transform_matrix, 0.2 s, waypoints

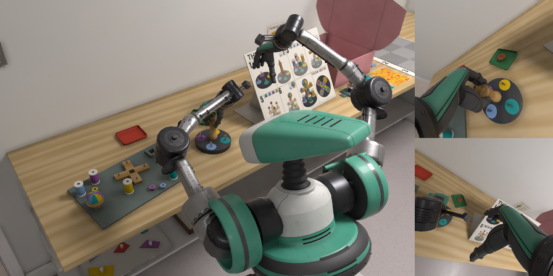R 572 -168 324, 0 0 -100, 100 0 0, 96, tips 15 -12 123, 21 106 124, 4 106 125, -13 107 122, -28 104 102. L 660 -12 100, 3 -1 -100, -93 -38 -2, 17, tips 15 -31 123, 24 -63 125, 6 -61 124, -10 -43 56, -22 -42 51. Base. Camera -442 521 960, 72 -33 -61, -42 -91 -1
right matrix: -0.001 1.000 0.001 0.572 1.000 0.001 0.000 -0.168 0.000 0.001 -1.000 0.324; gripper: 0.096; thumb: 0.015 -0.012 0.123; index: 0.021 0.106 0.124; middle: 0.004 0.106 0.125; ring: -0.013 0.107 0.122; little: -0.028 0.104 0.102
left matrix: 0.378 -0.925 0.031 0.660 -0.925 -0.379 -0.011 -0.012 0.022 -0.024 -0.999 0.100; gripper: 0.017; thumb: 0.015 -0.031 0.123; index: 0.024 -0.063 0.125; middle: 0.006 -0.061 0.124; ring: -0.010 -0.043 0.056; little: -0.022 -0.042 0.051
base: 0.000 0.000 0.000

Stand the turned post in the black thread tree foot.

right matrix: -0.001 1.000 0.000 0.573 1.000 0.001 0.000 -0.168 0.000 0.000 -1.000 0.323
left matrix: 0.378 -0.926 0.022 0.660 -0.926 -0.378 -0.008 -0.012 0.016 -0.018 -1.000 0.087; gripper: 0.001; thumb: 0.019 -0.058 0.112; index: 0.021 -0.046 0.118; middle: 0.005 -0.051 0.119; little: -0.021 -0.041 0.051
